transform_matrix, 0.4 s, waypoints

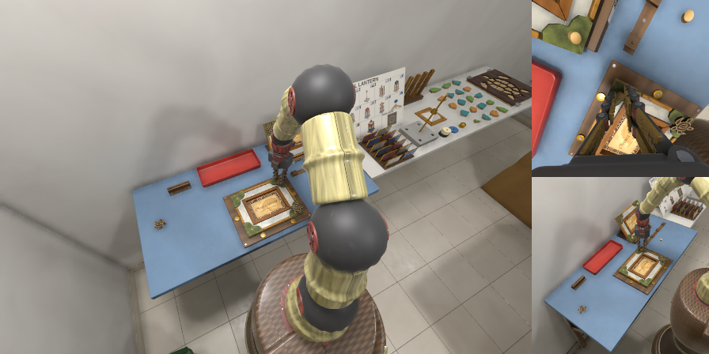R 513 -206 54, 0 0 -100, -91 -42 0, 16. Base. Camera 35 152 899, 50 -30 -81, -52 -86 0
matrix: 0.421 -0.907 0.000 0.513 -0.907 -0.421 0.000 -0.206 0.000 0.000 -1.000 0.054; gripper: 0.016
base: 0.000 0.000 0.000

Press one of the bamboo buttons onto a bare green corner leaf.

matrix: 0.422 -0.907 -0.004 0.513 -0.907 -0.422 0.004 -0.205 -0.005 0.002 -1.000 0.053; gripper: 0.000
